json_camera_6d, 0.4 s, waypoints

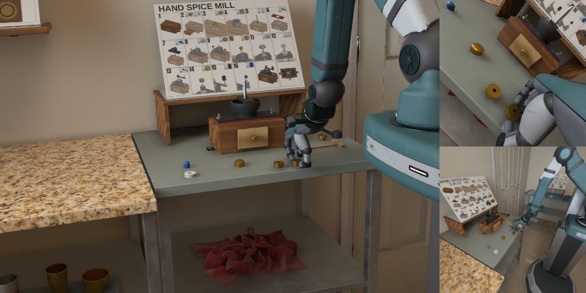R 195 48 1357, 5 96 28, -33 -25 91, 20, tips 17 22 107, 17 72 107, 6 43 74. Base. Camera 1273, -5 -96 -28
{"arm": {"position": [0.195, 0.048, 1.357], "rotation": [-0.943, 0.135, -0.304, -0.330, -0.246, 0.911], "gripper": 0.020, "thumb": [0.017, 0.022, 0.107], "index": [0.017, 0.072, 0.107], "middle": [0.006, 0.043, 0.074]}, "base": [0.000, 0.000, 0.000]}

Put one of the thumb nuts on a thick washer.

{"arm": {"position": [0.195, 0.048, 1.357], "rotation": [-0.943, 0.135, -0.304, -0.329, -0.246, 0.912], "gripper": 0.013, "thumb": [0.018, 0.027, 0.107], "index": [0.018, 0.066, 0.107], "middle": [0.006, 0.043, 0.074]}, "base": [0.000, 0.000, 0.000]}
